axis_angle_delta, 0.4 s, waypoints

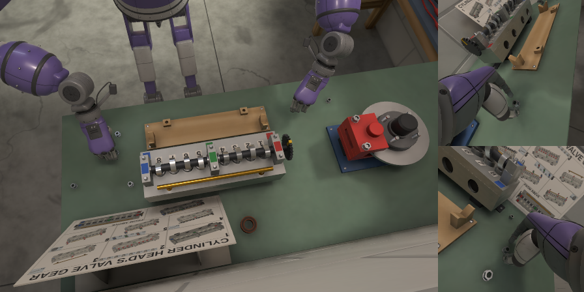R 482 -185 26, 0 0 -100, 99 12 0, 15, tips 15 26 124, 16 68 125, 6 43 75, -10 40 66. L 426 414 25, -1 0 -100, -73 68 0, 15, tips 15 -26 124, 15 -68 125, 7 -44 74, -10 -40 66. Base. Camera 843 51 868, -35 9 -93, 19 98 3

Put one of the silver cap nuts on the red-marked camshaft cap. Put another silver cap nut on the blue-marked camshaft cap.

right position: -0.1 0.0 -0.9; rotation: 0.03 0.01 1.00 1.2; gripper: 1.5; thumb: 0.0 0.0 0.0; index: 0.0 0.0 0.0; middle: 0.0 0.0 -0.1; ring: 0.0 0.0 -0.1
left position: -0.1 0.0 -0.9; rotation: 0.01 -0.01 -1.00 2.0; thumb: 0.0 0.0 0.0; index: 0.0 0.0 0.0; middle: 0.0 0.1 0.0; ring: 0.0 0.0 0.0
base: 0.0 0.0 0.0
